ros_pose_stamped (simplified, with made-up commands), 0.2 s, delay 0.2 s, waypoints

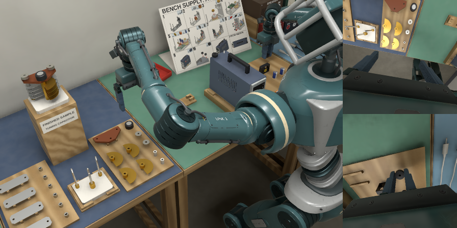R 512 -306 44, 0 0 -100, 0 -100 0, 23. L 344 446 273, 0 0 -100, 0 -100 0, 110. Base. Camera -458 839 1001, 63 -40 -67, -57 -82 -4
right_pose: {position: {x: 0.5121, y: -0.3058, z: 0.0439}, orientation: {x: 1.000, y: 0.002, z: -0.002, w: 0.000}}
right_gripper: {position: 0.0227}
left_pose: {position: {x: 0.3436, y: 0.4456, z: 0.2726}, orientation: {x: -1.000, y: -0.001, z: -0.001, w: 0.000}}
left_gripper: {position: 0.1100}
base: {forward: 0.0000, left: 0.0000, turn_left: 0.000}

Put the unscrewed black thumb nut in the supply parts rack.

right_pose: {position: {x: 0.5127, y: -0.3090, z: 0.0330}, orientation: {x: 1.000, y: 0.003, z: -0.001, w: 0.001}}
right_gripper: {position: 0.0132}
base: {forward: -0.0007, left: 0.0000, turn_left: 0.000}
